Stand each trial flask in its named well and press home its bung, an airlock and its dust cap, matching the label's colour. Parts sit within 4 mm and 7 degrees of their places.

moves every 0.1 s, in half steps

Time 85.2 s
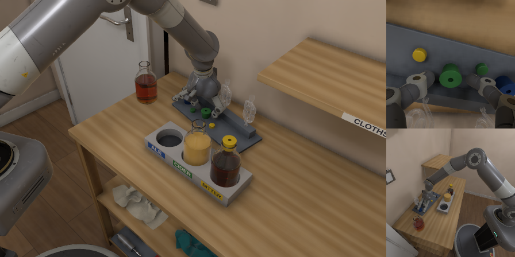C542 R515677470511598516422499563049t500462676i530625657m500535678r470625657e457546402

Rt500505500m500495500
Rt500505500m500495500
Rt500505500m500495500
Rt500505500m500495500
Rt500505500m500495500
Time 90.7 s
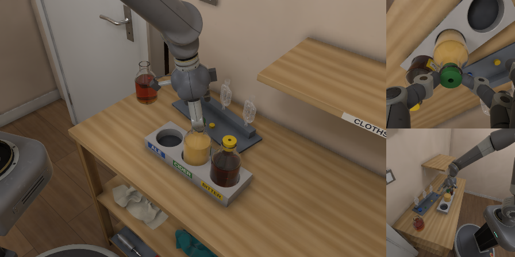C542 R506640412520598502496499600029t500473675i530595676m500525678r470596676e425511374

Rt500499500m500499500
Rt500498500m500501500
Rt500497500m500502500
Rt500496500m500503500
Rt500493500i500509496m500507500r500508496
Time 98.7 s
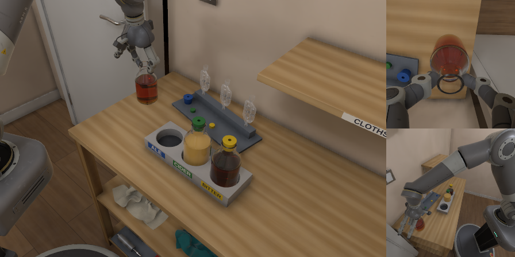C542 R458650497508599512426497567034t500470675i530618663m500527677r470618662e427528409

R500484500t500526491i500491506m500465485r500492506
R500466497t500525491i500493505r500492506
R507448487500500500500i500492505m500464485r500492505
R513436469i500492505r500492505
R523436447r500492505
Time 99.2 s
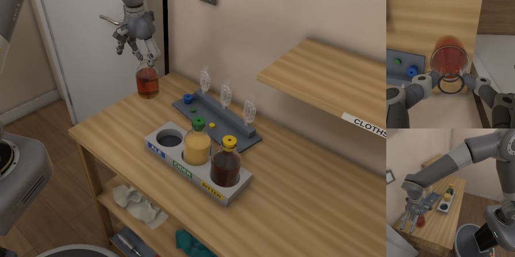C542 R459641494507599512426497567034t500470675i530606671m500528678r470607670e425524404

R529438431i500494503r500492505
R533444421i500495502r500492504
R536450418
R537458414i500495502
R536462413i500495502r500497501
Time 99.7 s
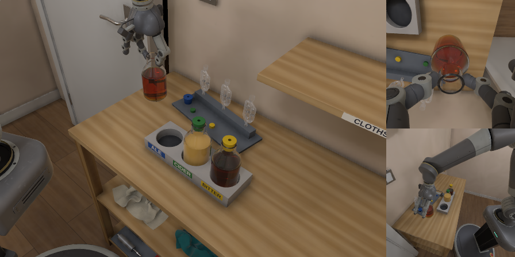C542 R470626471507599513425497567034t500470675i530598675m500528678r470597675e422513387

R536468410499500501500
R536476410
R537486408
R536496407
R531510409
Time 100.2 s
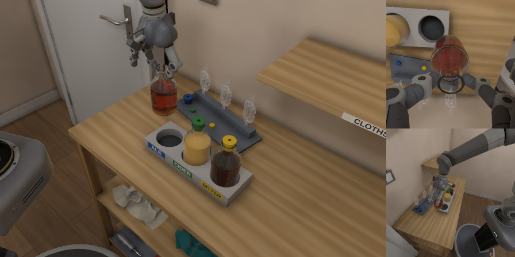C542 R480623446507599513425497566034t500470675i530595676m500528678r470595676e417508374

R527522416
R519534433
R513540452
R506536470
R504526484
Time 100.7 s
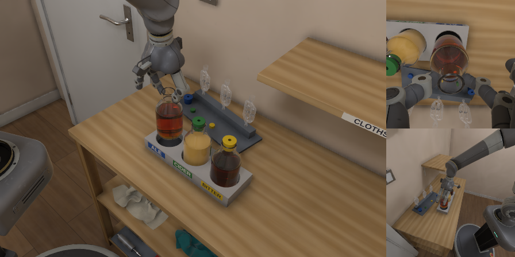C542 R484634432507599513425497567034t500470675i530595676m500528678r470595676e418508370

R500512494
hold
hold
hold
R499510499
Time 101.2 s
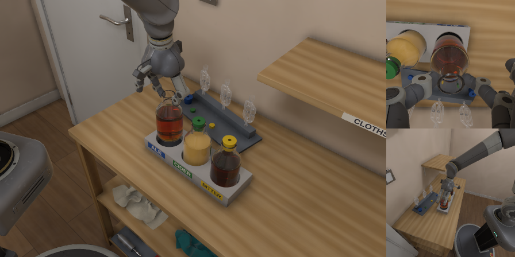C542 R484635431507599512425497567034t500470675i530595676m500528678r470595676e419508371

R500526497
R500536497
R499534499
R497528500
R500518500
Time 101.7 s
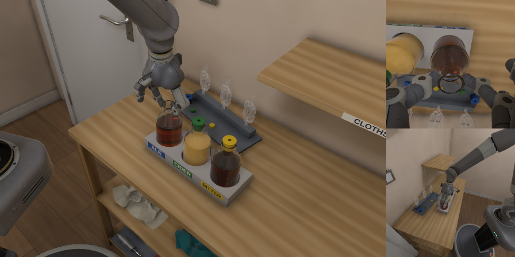C542 R484645431507599512425497567034t500470675i530595676m500528678r470595676e424510373

R499506499
R499498499
hold
hold
R500500500t500519494m500472489
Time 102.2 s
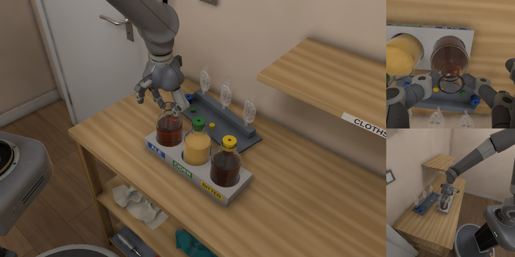C542 R484646431507599512425497567034t500470675i530595676m500528678r470595676e425511374

Rt500506498m500490497
Rt500499500m500501500
Rt500498500m500502500
Rt500497500m500503500
Rt500497500m500504500
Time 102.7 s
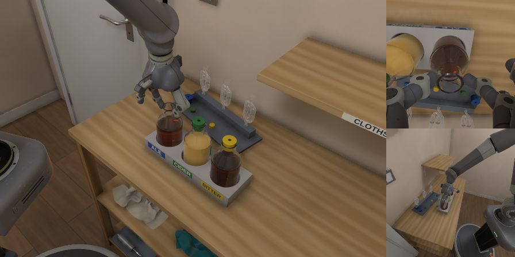C542 R484646431507599512425497567040t500467676i530595676m500530678r470595676e425511374

Rt500494500i500514493m500506500r500514493
Rt500494500i500517491r500520489
Rt500494500i500517490r500520488
Rt500498500i500516489r500515489
R500496500i500514490r500511491
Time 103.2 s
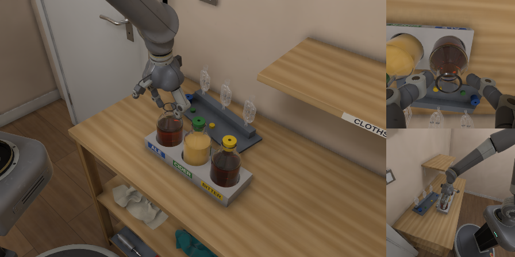C542 R484646431507599512425497567052t500460676i530617664m500536678r470618662e425511374

R500482500t500501500i500510492
R501462501i500505495r500505496
R503444514
R508436532
R516450562
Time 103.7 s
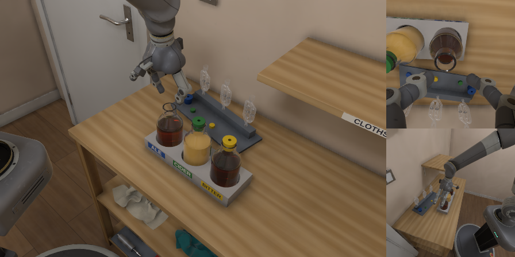C542 R485634434507599513425497567052t500461676i530624657m500536678r470625657e420509372

R522470587500502500500i500501500
R525494598
R527512600499502499500
R524530597499504499500
R522542593
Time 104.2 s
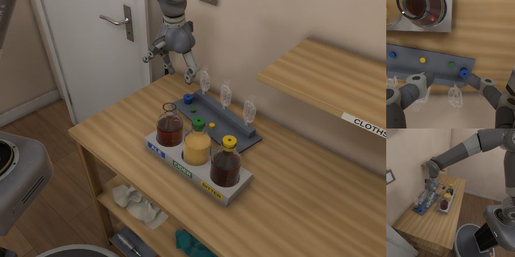C542 R492635463507599511427498569052t500461676i530625657m500536678r470625657e431517386

R521554586501502499500
R521562580503502497500e545556560
R519570576503502497500
R519576570501502499500
R516580562501502499500
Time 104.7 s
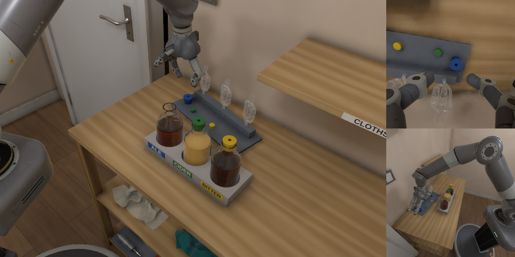C542 R496651482508599510429498570052t500461676i530625657m500536678r470625657e442534404

R513578551
R509564534
R506546520501500499500
R503524508
hold
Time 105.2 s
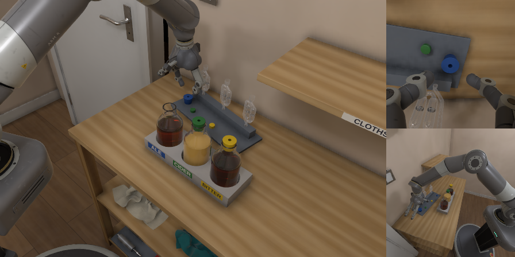C542 R499666491508599510429499570052t500461676i530625657m500536678r470625657e447546413

R500498500501500499500
R499498499
hold
R501504499
R501516499
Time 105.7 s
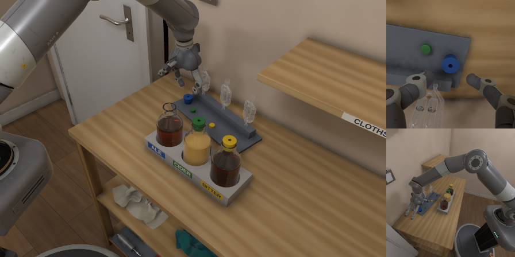C542 R499667491509599511429499570052t500461676i530625657m500536678r470625657e446545413

R500530500
R500536500
R500536500
R500532500
R500528500
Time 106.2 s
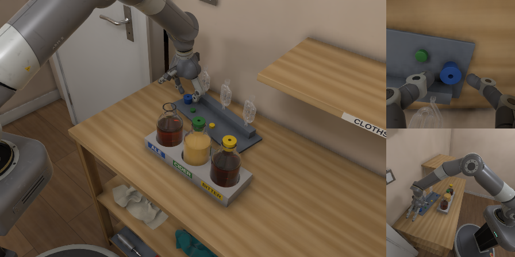C542 R499676491509599511429499570052t500461676i530625657m500536678r470625657e448550415

R499518499
hold
R500498500
hold
Rt500504500m500496500
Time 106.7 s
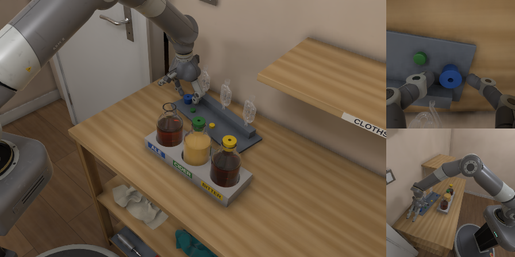C542 R499677491509599511429499570052t500461676i530625657m500536678r470625657e449551416

Rt500505500m500495500
hold
Rt500505500m500495500
Rt500505500m500495500
Rt500505500m500495500
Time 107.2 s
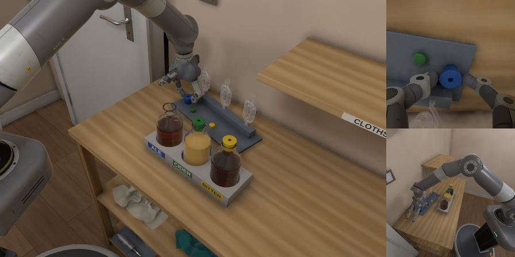C542 R499677491509599511429499570037t500468676i530625657m500529678r470625657e449551416

Rt500505500m500495500
Rt500505500m500495500
Rt500502500m500496499
Rt500507498i500497503m500488496r500497503
Rt500512496i500493506m500480493r500493506
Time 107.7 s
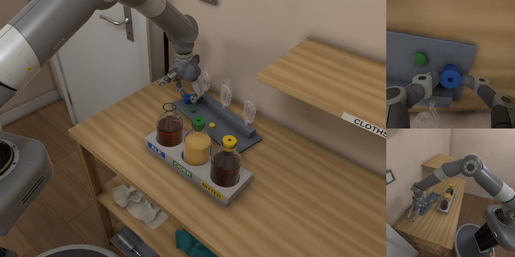C542 R499677491509599511429499570032t500471676i530623658m500526678r470623658e449551416

Rt500514495i500491508m500479492r500493506
R500496500t500515495i500492506m500478492r500492506
R500480500i500492506m500479493r500492506
R500458497i500493505r500492506
R495434482i500497502r500492505
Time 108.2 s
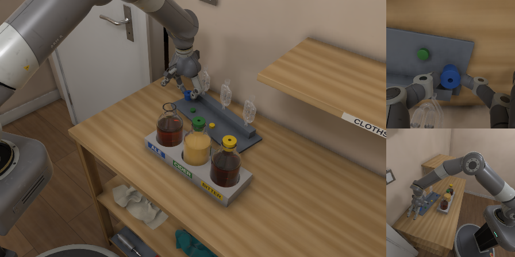C542 R498671490509599511429499570028t500473675i530608671m500524677r470612668e448548415

R491420466r500492505
R486412454r500493504
R484412444r500492504
R484414435
R481418433499498501500r500494503
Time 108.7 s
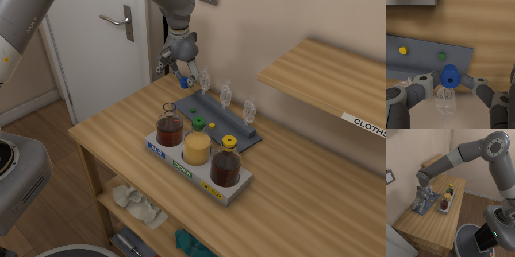C542 R495648475510599511429499570028t500473675i530605672m500524677r470600674e440530401

R480422428r500494503
R480426426499498501500
R481432418499496501500
R478440413
R475452407499498501500
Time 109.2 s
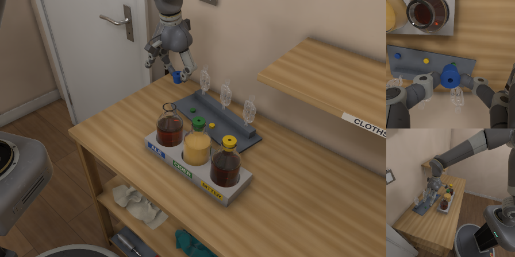C542 R490630456509599512427499568028t500473675i530605672m500524677r470595676e428514382

R476468403
R478494404499498501500
R479518411
R486534437499498501500
R493536466
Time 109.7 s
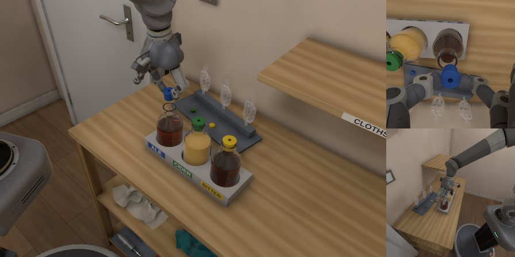C542 R484631432509599512426498567028t500473675i530605672m500524677r470595676e417507370

R497524489
R500508497497500500500
hold
hold
R501512499
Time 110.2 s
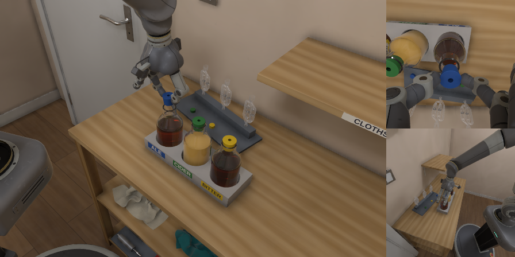C542 R484634431509599511426499567029t500472675i530605672m500525678r470595676e418508370

R503526497
R503530497
R501528499500504500500
R500516500500530500500
R499506501500558500500
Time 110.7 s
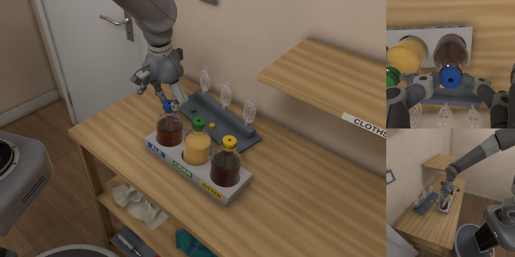C542 R484640431510599509437499578030t500472675i530605672m500526678r470595676e421509373

R499502501500572500500
R499502501500574500500
R500502503500572500500
R501504501499572499500
R499504501499574499500
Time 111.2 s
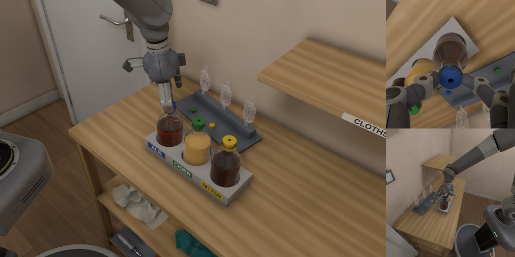C542 R484641431514599501501499600029t500473675i530605672m500525678r470595676e419510378

R500502500500570500500
R501496499500544500500
R501492499500512500500
R500492497500482500500
R499498499500466500500
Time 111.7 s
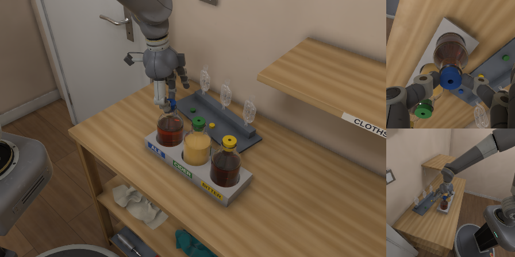C542 R484640431514599499517499598029t500473675i530605672m500525678r470595676e418510380

R501504499500474500500
R501506499
hold
R500502500
hold
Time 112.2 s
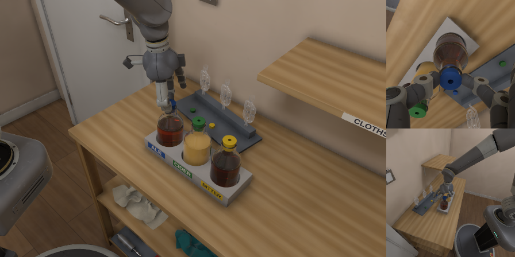C542 R484640431514599500509499600029t500473675i530605672m500525678r470595676e418510379

hold
Rt500510497i500502499m500483494
Rt500503499i500501500m500494498
Rt500499500m500501500
Rt500498500m500502500
